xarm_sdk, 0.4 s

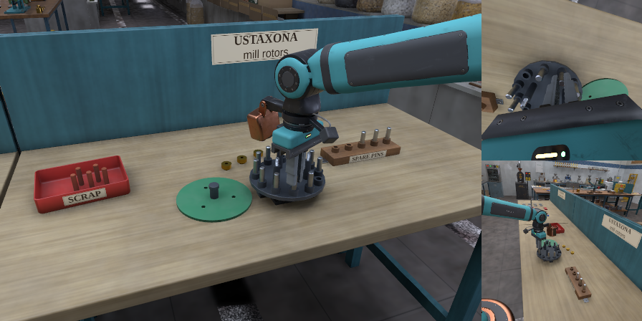R 547 -63 882, 0 0 -100, 12 99 0, 10. Base. Camera 225 545 1294, 53 -70 -48, -79 -61 0
arm.set_servo_cartesian([547.3, -63.4, 881.8, 179.9, -0.2, 172.8])
arm.set_gripper_position(80)
base.move(0.0, 0.0, 0.0)

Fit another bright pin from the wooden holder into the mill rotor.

arm.set_servo_cartesian([547.6, -63.7, 880.9, 179.9, -0.2, 172.3])
arm.set_gripper_position(173)
base.move(-0.1, 0.0, 0.0)
